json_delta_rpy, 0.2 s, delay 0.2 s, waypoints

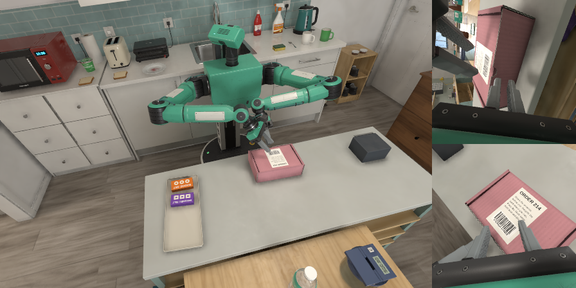R 616 14 111, 39 54 -74, 80 -60 -1, 50. L 550 45 64, 88 -3 -48, -48 1 -88, 12. Base. Camera 1289 -339 842, -72 11 -69, 23 97 -8

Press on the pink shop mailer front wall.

{"right": {"position": {"x": -2.6, "y": -41.5, "z": 33.4}, "rotation": {"roll": 0.0, "pitch": -0.3, "yaw": 0.6}, "grip": 0.82}, "left": {"position": {"x": -18.8, "y": 31.9, "z": 34.4}, "rotation": {"roll": 0.3, "pitch": -0.3, "yaw": 0.0}, "grip": 0.47}, "base": {"forward": -0.1, "left": 0.6, "turn_left": 0.0}}
